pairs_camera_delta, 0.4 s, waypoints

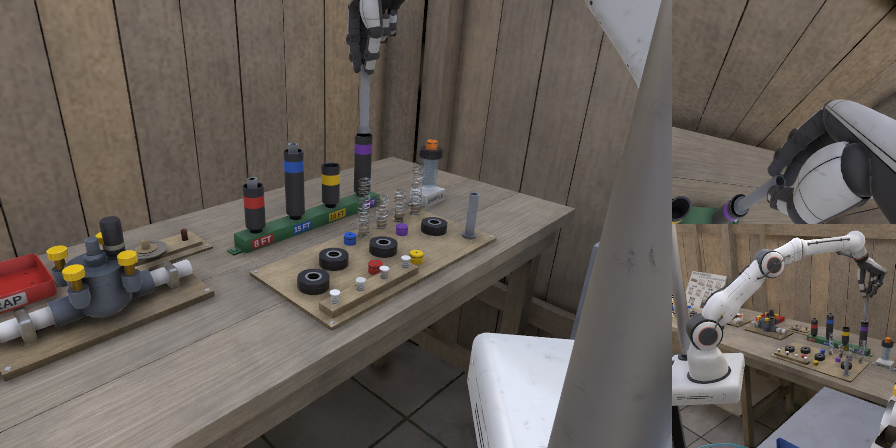R 63 -341 1020, -2 90 43, -34 -42 84, 8, tips 21 50 176, 34 80 178, 8 79 178, -14 60 79, -31 60 72. Base. Camera 1218, 1 -91 -41

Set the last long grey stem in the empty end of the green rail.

position x=+1 y=+8 z=+5 rotation rx=+0.7 ry=-0.2 rz=+0.5 grip=-8 thumb thumb_x=+1 thumb_y=+9 thumb_z=-3 index index_x=-1 index_y=-6 index_z=-2 middle middle_x=+0 middle_y=-4 middle_z=-2 ring ring_x=+0 ring_y=+0 ring_z=+0 little little_x=+1 little_y=-1 little_z=+0 | base forward=+0 left=+0 turn_left=+0.0
